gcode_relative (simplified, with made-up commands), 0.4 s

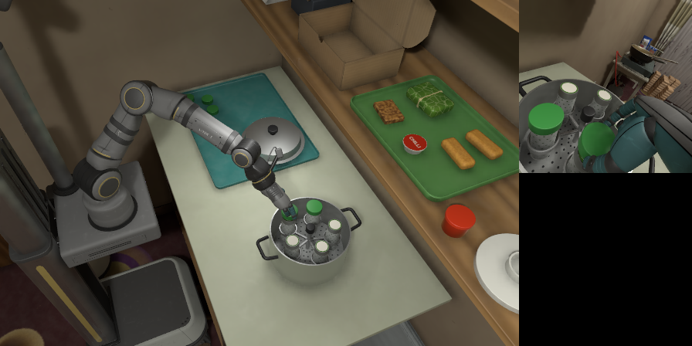R 530 -260 968, 34 3 -94, 8 -100 0, 27, tips 12 12 104, 13 66 105, 5 38 53. Base. Camera 192 -879 1952, 24 60 -76, 93 -38 -1

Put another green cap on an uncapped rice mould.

G91 G1 X-0.9 Y2.1 Z-18.9 A0.4 B-0.2 C0.0 S11.7
